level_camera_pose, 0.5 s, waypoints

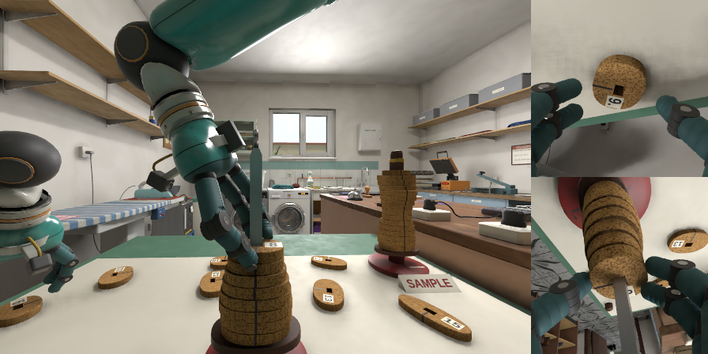R -15 75 221, 47 88 3, 15 -11 98, 40, tips 0 -30 145, 12 28 146, -12 25 146. L -397 187 302, -36 89 27, -46 8 -88, 60, tips 0 39 146, 12 -38 147, -12 -38 147. Base. Head -1 0. Camera 234, 0 0 100, 100 0 0
R496519305547588503515489598040t500500500i500500500m500500500 L401547326464589527454508412060t500500500i500500500m500500500 B500500500 E500500

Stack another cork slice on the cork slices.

R491515305547588503515489598055t500495500i500507500m500512501 L399552327464589527453508412036t500488500i500512500m500512500
